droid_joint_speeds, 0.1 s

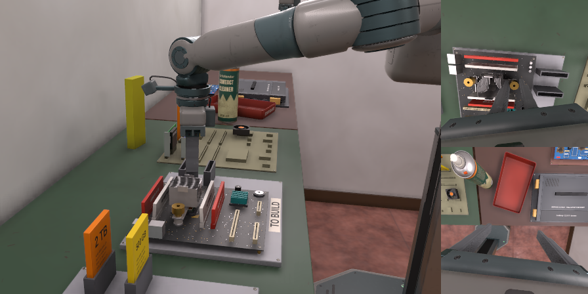R joints 102 59 -86 125 -76 98 -113, 475 -296 270, 0 0 -100, 0 -100 0, 128. L joints 86 75 -101 93 -92 75 -141, 533 576 53, -1 0 -100, 35 -94 0, 28. Torso joints 790. Base. Camera 265 1342 411, 25 -91 -33, -96 -27 3

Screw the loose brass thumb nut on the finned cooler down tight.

[0.00, 0.00, 0.00, 0.00, 0.00, 0.00, 0.00, 0.00, -0.05, 0.00, 0.06, -0.01, 0.01, 0.01, 1.48, 0.78, 0.000, 0.000, 0.000, 0.00]
